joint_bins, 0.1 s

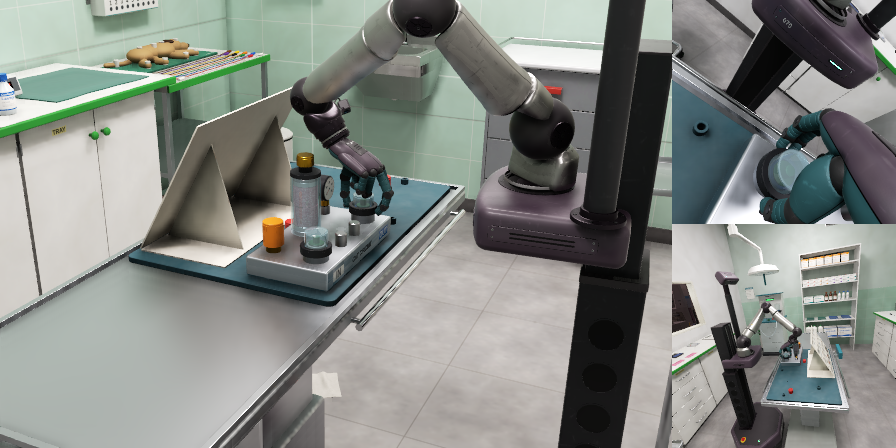R joints -47 49 -55 102 34 90 160, 384 47 85, 1 0 -100, -100 8 -1, 55, tips 15 11 124, 24 80 125, 6 81 126, -10 43 56, -22 41 51. Torso joints 741. Base. Camera -77 1448 635, 32 -87 -37, -94 -35 0

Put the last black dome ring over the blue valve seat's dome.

118 124 130 132 111 115 108 159 128 128 128 128 128 128 128 128 128 128 128 128 128 128 128 128 128 128 128
